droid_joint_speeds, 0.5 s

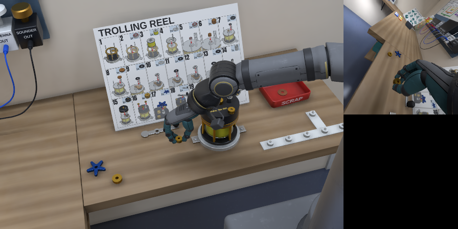R joints 46 70 83 118 -75 38 -1, 421 220 923, 1 -1 -100, 35 94 -1, 10, tips 13 28 104, 21 52 105, 5 49 105. Torso joints 579. Base. Camera -220 350 1658, 70 -13 -70, -23 -97 -6

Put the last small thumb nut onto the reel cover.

[-0.25, 0.25, 0.42, -0.84, 0.61, 1.12, -1.46, 1.00, 0.000, 0.000, 0.000, 0.000, 0.000, 0.000, 0.000, 0.000, 0.000, -0.001, 0.000, 0.000, 0.000]
